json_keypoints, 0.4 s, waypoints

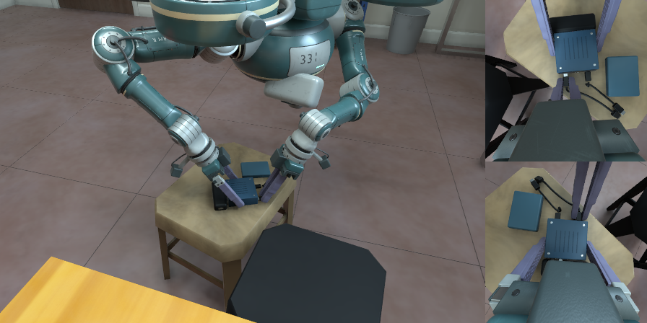R 195 -244 317, 18 47 -87, 93 -36 0, 77. L 242 -187 314, -17 -42 -89, -93 36 0, 11. Camera 765 -554 940, -67 39 -63, 49 87 0
{"right": {"points": [173.4, -299.8, 420.8, 149.7, -226.0, 317.0, 240.5, -261.5, 316.8]}, "left": {"points": [262.3, -136.1, 421.1, 227.8, -181.4, 314.4, 256.7, -192.6, 314.3]}}

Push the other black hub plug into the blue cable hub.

{"right": {"points": [177.6, -298.5, 420.4, 159.0, -225.8, 317.0, 240.8, -258.2, 317.0]}, "left": {"points": [257.7, -135.8, 421.1, 224.3, -183.3, 315.4, 248.5, -192.9, 315.2]}}
